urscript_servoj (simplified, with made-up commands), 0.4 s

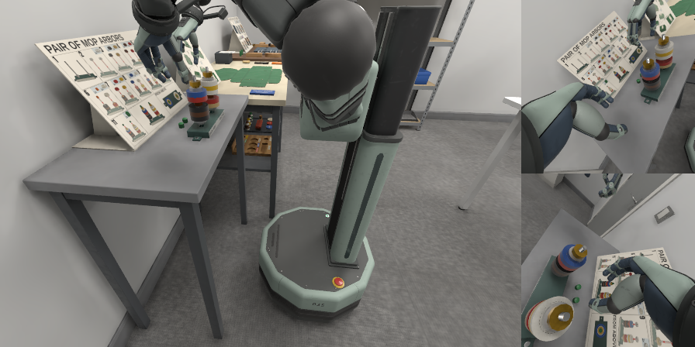R joints 146 22 60 92 35 -41 -58, 481 -8 1015, 1 0 -100, 46 89 0, 46, tips 12 10 105, 20 68 105, 5 69 105, -8 34 55. L joints 159 65 64 103 76 -41 -56, 407 261 1036, -15 -30 -94, -91 42 1, 44, tips 13 -11 104, 20 -68 106, 5 -68 105, -8 -34 55. Torso joints 546. Base. Camera 174 743 1150, 9 -81 -57, -99 -11 0
right: servoj([2.5490, 0.3865, 1.0516, 1.5988, 0.6110, -0.7070, -1.0067])
right: rq_move(110)
right: set_thumb([0.012, 0.010, 0.105])
right: set_index([0.020, 0.068, 0.105])
right: set_middle([0.005, 0.069, 0.105])
right: set_ring([-0.008, 0.034, 0.055])
left: servoj([2.7751, 1.1303, 1.1249, 1.8046, 1.3181, -0.7188, -0.9700])
left: rq_move(115)
left: set_thumb([0.013, -0.011, 0.104])
left: set_index([0.020, -0.068, 0.106])
left: set_middle([0.005, -0.068, 0.105])
left: set_ring([-0.008, -0.034, 0.055])
set_torso([0.546])
set_base([0.000, 0.000, 0.0000])

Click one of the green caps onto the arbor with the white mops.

right: servoj([2.4276, 0.3177, 1.0042, 1.4617, 0.4664, -0.8546, -1.2463])
right: rq_move(109)
left: servoj([2.7756, 1.1311, 1.1249, 1.8047, 1.3187, -0.7192, -0.9705])
left: set_thumb([0.013, -0.010, 0.105])
left: set_middle([0.005, -0.069, 0.105])
set_base([0.000, 0.000, 0.0001])
